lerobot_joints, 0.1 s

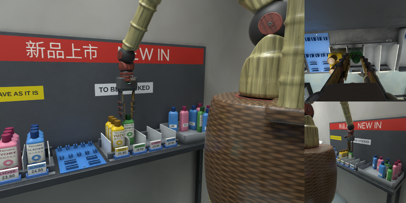R joints 4 27 35 82 0 35 21, 628 -39 152, 0 0 -100, -42 -91 0, 38. Torso joints 416. Base. Camera -35 662 368, 58 -80 -16, -81 -59 0
{"j1.pos": 3.8, "j2.pos": 27.2, "j3.pos": 35.5, "j4.pos": 82.0, "j5.pos": -0.2, "j6.pos": 35.1, "j7.pos": 21.1, "grip.pos": 29, "t1.pos": 416.5, "forward.pos": 0.0, "left.pos": 0.0, "turn_left.pos": 0.0}

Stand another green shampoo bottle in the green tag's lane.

{"j1.pos": 4.9, "j2.pos": 24.1, "j3.pos": 35.0, "j4.pos": 84.0, "j5.pos": -0.2, "j6.pos": 36.8, "j7.pos": 22.1, "grip.pos": 29, "t1.pos": 416.6, "forward.pos": -0.1, "left.pos": -0.2, "turn_left.pos": 0.0}
